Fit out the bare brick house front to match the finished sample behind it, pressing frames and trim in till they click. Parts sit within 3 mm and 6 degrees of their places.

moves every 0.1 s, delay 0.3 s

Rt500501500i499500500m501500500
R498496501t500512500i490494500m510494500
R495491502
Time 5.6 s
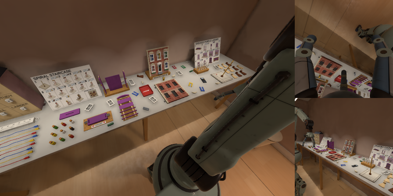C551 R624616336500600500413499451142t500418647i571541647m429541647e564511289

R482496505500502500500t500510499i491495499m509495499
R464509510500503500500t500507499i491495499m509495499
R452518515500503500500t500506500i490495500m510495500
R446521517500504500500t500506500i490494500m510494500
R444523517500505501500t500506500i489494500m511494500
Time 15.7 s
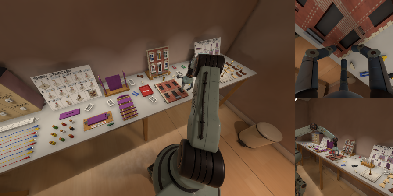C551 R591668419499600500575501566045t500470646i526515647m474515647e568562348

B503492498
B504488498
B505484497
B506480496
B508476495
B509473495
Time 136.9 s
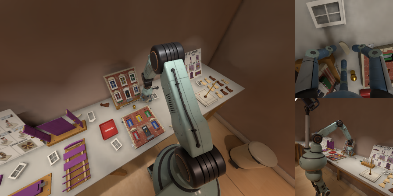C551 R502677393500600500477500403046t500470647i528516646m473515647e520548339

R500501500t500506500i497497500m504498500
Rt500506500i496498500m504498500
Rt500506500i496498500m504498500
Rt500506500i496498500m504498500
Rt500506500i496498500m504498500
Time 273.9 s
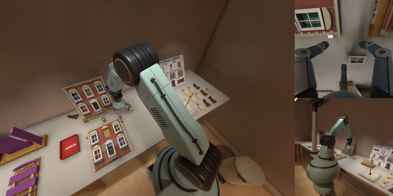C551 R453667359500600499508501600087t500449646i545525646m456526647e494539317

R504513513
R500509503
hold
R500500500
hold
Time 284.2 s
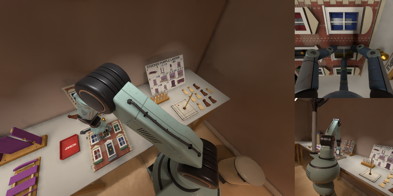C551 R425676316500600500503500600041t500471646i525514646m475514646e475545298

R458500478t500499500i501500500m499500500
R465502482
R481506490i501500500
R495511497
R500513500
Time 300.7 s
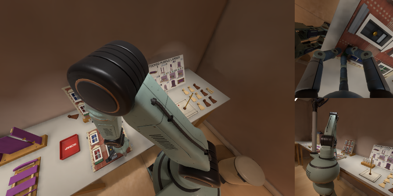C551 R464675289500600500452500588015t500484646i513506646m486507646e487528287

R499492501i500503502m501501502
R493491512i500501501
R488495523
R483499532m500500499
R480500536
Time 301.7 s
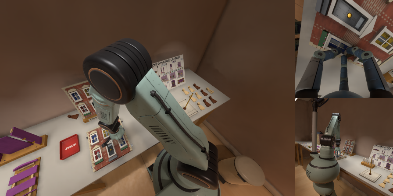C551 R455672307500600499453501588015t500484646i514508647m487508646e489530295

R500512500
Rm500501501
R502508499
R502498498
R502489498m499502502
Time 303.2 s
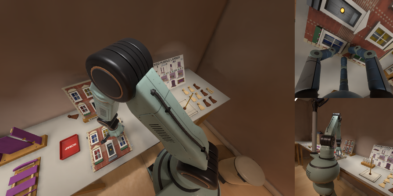C551 R454670310500600500452500588035t500473647i522513646m478513646e489530296

R505473548t500476500
R504475546m486508499
R504478541t500495499
R503486529
R502494517t500498500
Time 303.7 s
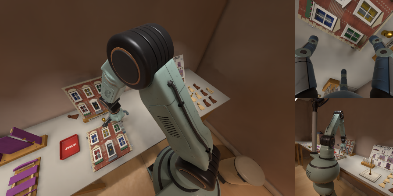C551 R455656330500600499453501588142t500421647i569540647m431540647e499525300

R501498508
Rt500501500
hold
hold
hold
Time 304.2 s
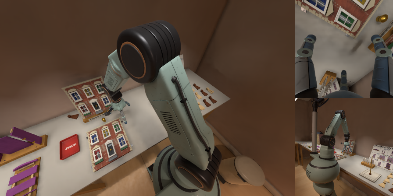C551 R457651342500600499453501588142t500418647i571541647m428541647e503525304

hold
hold
hold
hold
hold
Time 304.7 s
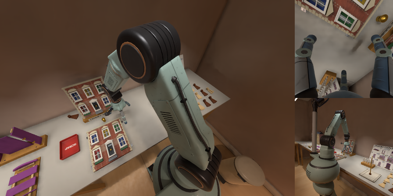C551 R457651342500600500453500588142t500418647i571541647m428541647e503525304

hold
hold
hold
hold
hold
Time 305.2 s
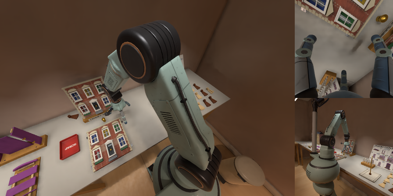C551 R457651342500600500453500588142t500418647i571541647m428541647e503525304

done
